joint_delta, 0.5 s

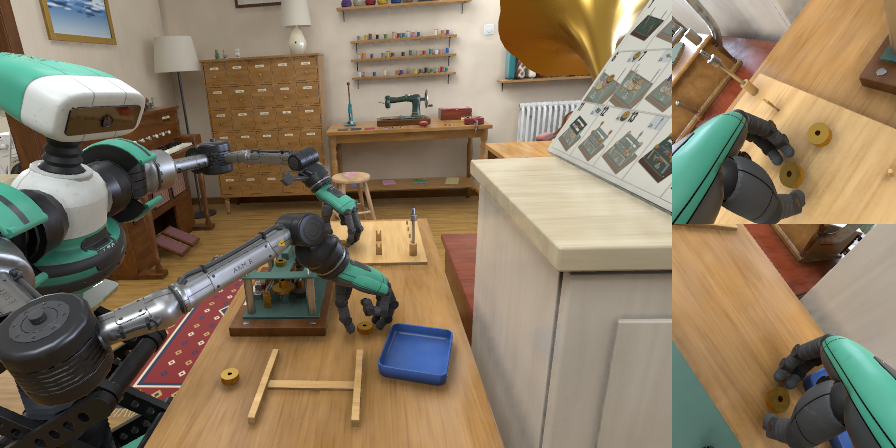R joints 92 40 -68 89 64 -67 23, 670 -120 19, -1 1 -100, 91 41 0, 35, tips 15 22 124, 24 72 125, 6 72 126, -10 39 64, -21 39 58. L joints 105 67 -84 103 83 -56 12, 608 252 28, 0 -1 -100, -90 43 0, 35, tips 15 -21 125, 24 -72 125, 6 -72 125, -10 -40 64, -21 -38 57. Torso joints 114. Base. Camera 690 -790 435, -8 94 -33, 100 7 -6

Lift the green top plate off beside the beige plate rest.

R571492508543501405604501t500500500i500499500m501500500r500501502l500500501 L560519534561528417541501t500500500i500500500m501500500r500500501l500499502 B500500500
